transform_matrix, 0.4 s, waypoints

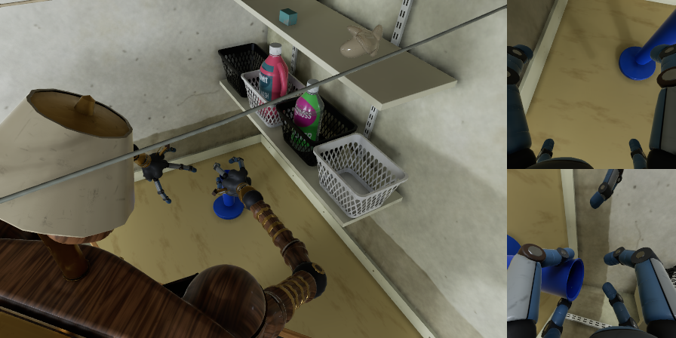R 915 85 259, 70 67 -25, 62 -38 69, 80, tips 0 -55 179, 43 0 176, 0 44 176, -56 3 178. L 868 339 187, 48 -33 -81, 10 -90 43, 195, tips 0 129 166, 129 0 166, 0 -129 166, -129 0 166. Camera -179 -361 1395, 69 20 -69, 30 -95 2
right matrix: -0.366 0.618 0.696 0.915 0.635 -0.381 0.672 0.085 0.680 0.688 -0.253 0.259; gripper: 0.080; thumb: 0.000 -0.055 0.179; index: 0.043 0.000 0.176; middle: 0.000 0.044 0.176; ring: -0.056 0.003 0.178
left matrix: 0.872 0.098 0.480 0.868 0.285 -0.899 -0.333 0.339 0.399 0.427 -0.811 0.187; gripper: 0.195; thumb: 0.000 0.129 0.166; index: 0.129 0.000 0.166; middle: 0.000 -0.129 0.166; ring: -0.129 0.000 0.166

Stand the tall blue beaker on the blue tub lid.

right matrix: -0.355 0.629 0.691 0.917 0.635 -0.380 0.672 0.088 0.686 0.678 -0.265 0.252; gripper: 0.065; thumb: 0.000 -0.047 0.177; ring: -0.044 -0.006 0.175
left matrix: 0.872 0.098 0.480 0.868 0.285 -0.899 -0.333 0.339 0.399 0.427 -0.812 0.187; middle: 0.000 -0.129 0.167
